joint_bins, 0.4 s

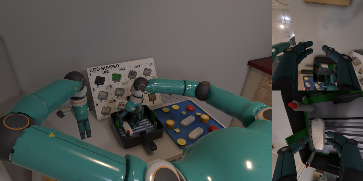R joints 98 28 -63 75 -93 79 -21, 540 78 50, 2 31 -95, -6 -95 -31, 49, tips 0 -33 145, 12 33 146, -12 34 146. L joints 135 85 -110 105 -67 82 36, 467 305 163, 0 -1 -100, 100 -8 0, 24, tips 0 20 145, 12 -20 147, -12 -20 146. Torso joints 437. Base. Camera -142 393 712, 75 -40 -52, -47 -88 0

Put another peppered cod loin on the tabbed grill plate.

142 152 139 159 142 151 159 102 128 128 128 128 128 128 128 127 129 128 128 128 128 128 128 128 48 128 128 128 128 128 128 128 128 128 128 128 128 128
